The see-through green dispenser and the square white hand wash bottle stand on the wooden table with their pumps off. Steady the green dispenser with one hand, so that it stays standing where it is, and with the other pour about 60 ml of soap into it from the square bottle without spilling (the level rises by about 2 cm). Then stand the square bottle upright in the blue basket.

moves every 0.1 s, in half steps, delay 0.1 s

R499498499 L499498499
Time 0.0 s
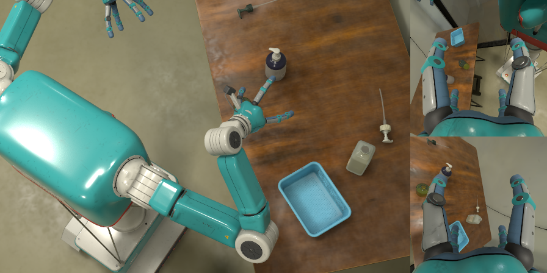C570 R510863398550554568584490446126t500427623i572500623m500572623r428500623e501882311 L416874468540557428430469436126t500573623i573500623m500427623r427500623e336887504

R499502499 L499502499
R500514500e503522506 L500516500e503522500
R500532500e506540509 L500532500e506542500
R500546500e504554507 L500544500e504554501
R500550500e504558507 L500550500e501556501
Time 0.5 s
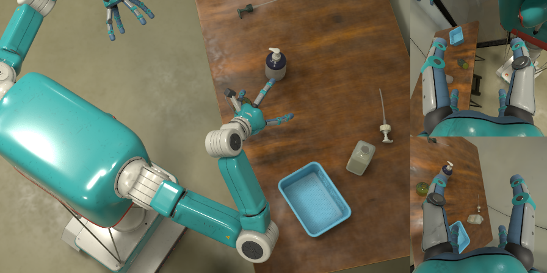C570 R510869398550554568584490446126t500427623i572500623m500572623r428500623e502887312 L416880469540557428430469436126t500573623i573500623m500427623r427500623e336892504

R499544499e504552507 L499544499e503552503
R499540499e504548507 L499540499e503548503
R499538499e504546507 L499538499e503546503
R499536499e504542507 L499536499e503544503
R499532499e504540507 L499532499e504542504
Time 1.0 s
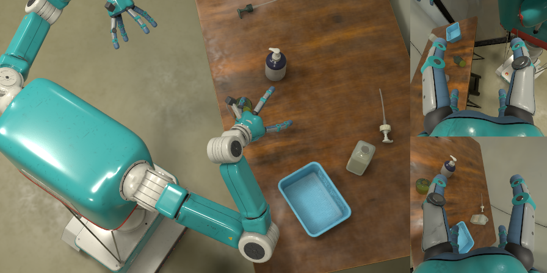C570 R510882398550554568584490446126t500427623i572500623m500572623r428500623e503902314 L416893469540557428430469436126t500573623i573500623m500427623r427500623e337906505

R499524496e506534509 L499524499e507536504
R499510496e504520507 L499510499e506522503
L499498496
hold
hold
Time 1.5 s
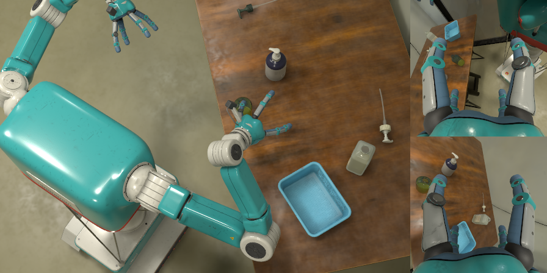C570 R510886398550553568584490446126t500427623i572500623m500572623r428500623e504909316 L416897468540557429430469436126t500573623i573500623m500427623r427500623e338913506

hold
R506506497501500501500t500502500i498500500m500498500r502500500 L504506496499498499500t500497500i497500500m500503500r503500500
R514512492504502504500t500504501i494500502m500494502r506500502 L510514493497494500500t500495500i495500500m500505500r505500500
R524520488507504507500t500516504i475500505m500475505r525500505 L519522490494490500500t500495500i495500500m500505500r505500500
R533528482508504509500t500504501i497500501m500497501r503500501 L526530486490488498500t500496500i496500500m500504500r504500500
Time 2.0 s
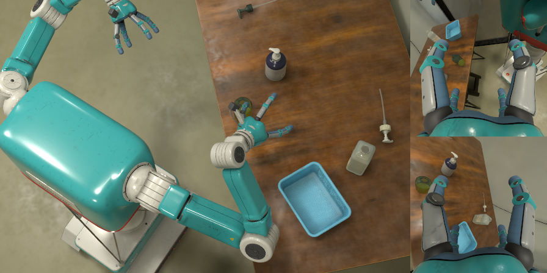C570 R512888397550553569583493445125t500430624i569500624m500569624r431500624e503912316 L418899468543556429432468434124t500569623i569500623m500431623r431500623e338915506

R546540478511506511500t500514503i478500503m500478503r522500503 L533544482489484497500t500497500i496500500m500504500r504500500
R557552473512506516500t500494497i510500496m500510496r490500496 L543556478486478497500t500497500i496500500m500504500r504500500
R564560469514508517500t500505500i491500500m500491500r509500500 L551564475483474497500t500497500
R570564466517510517500t500492497i513500496m500513496r487500496 L557570473482470498500t500498501i495500501m500505501r505500501
R573568466518510519500 L558574471482470498500t500486502i477500502m500523502r523500502
